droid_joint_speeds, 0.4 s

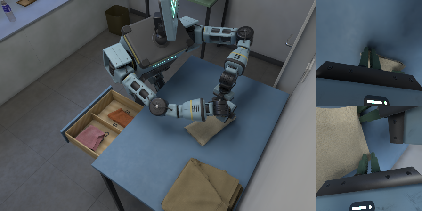R joints 105 -6 -60 53 -97 74 -139, 599 159 841, -6 64 -77, -11 76 64, 10. L joints 136 40 -109 109 95 -75 -10, 500 176 816, 2 -3 -100, 97 24 1, 7. Torso joints 307. Base. Camera 1080 -635 1962, -53 34 -77, 56 83 -3

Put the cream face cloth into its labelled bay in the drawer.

[0.16, 0.17, -0.18, 0.38, -0.18, 0.22, 0.34, 0.77, 0.08, 0.12, 0.07, 0.06, 0.09, -0.07, 0.03, 0.86, 0.000, 0.000, 0.000, 0.000]
